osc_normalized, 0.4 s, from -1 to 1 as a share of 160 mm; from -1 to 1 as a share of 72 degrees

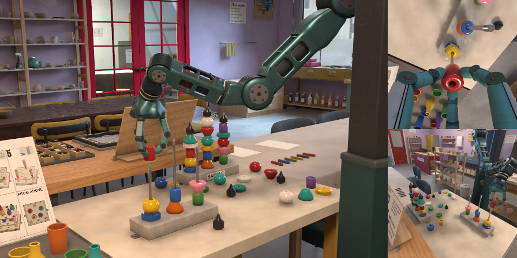R 301 482 249, 0 0 -100, -98 -20 0, 28, tips 0 -22 151, 19 11 152, -20 11 152. Base. Camera -886 930 549, 88 -44 -19, -45 -89 -1

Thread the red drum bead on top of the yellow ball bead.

[0.011, 0.003, -0.079, 0.000, 0.000, 0.000, 0.82, 0.000, 0.000, 0.000, 0.000, 0.000, 0.000, 0.000, 0.000, 0.000, 0.000, 0.000, 0.000]
